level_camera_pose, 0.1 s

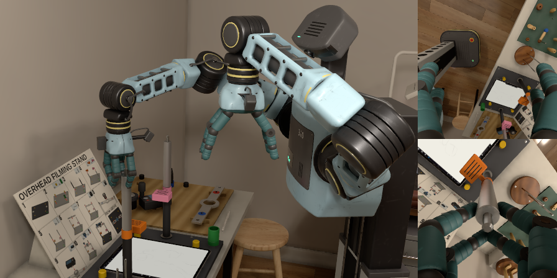R -209 490 1199, 0 100 0, 47 0 -88, 17, tips 18 -16 130, 19 17 130, -19 5 125, -19 -5 126. L 69 308 937, 0 100 0, -99 0 -11, 112, tips 19 66 131, 19 -66 131, -19 -66 131, -19 66 131. Base. Camera 820, 1 29 96, 100 -4 0
R448622550500600500547500412017t500500500i500500500m500500500r500500500 L517577484500600500401500489112t500500500i500500500m500500500r500500500 B500500500

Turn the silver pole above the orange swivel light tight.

R447622552500600500501500400002t500527485i500459472m500474481r500525481
